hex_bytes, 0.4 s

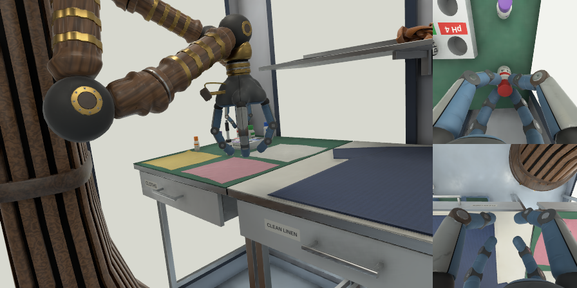R 58 154 796, 0 100 0, 9 0 100, 55, tips 0 -37 179, 37 0 179, 0 37 179, -37 0 179. L 101 201 1677, -3 100 4, -99 -3 10, 26, tips 0 22 179, 22 0 178, 0 -23 179, -23 0 179. Base. Camera 1083, -2 17 99, 99 11 0

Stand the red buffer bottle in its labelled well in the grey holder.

800800800800800800B89800800800800800800800800800800800800800800800800800800F548007D47E97C68027E18028337E48358007E4800800800
